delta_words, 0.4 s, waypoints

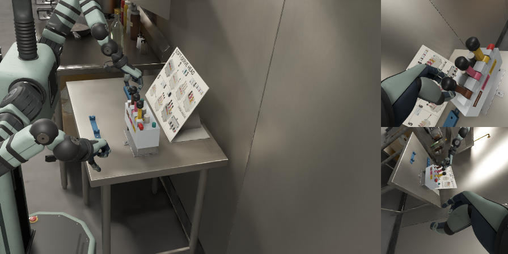R -187 836 1014, 33 93 19, 23 -28 93, 28, tips 13 11 104, 13 67 106, 5 37 62, -8 34 55. L -147 877 1544, 4 100 -6, -100 4 0, 17, tips 13 -23 104, 21 -56 105, 5 -48 104, -9 -36 47. Base. Camera 1954, 6 56 83, 99 -10 0

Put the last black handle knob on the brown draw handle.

R right 0 tipaway 0 open 1t500500500i500499500m500500499r500500500 L right 3 down 2 near 1 cw 24 close 14t501484495i498513496m500503499r500500500 B500500500
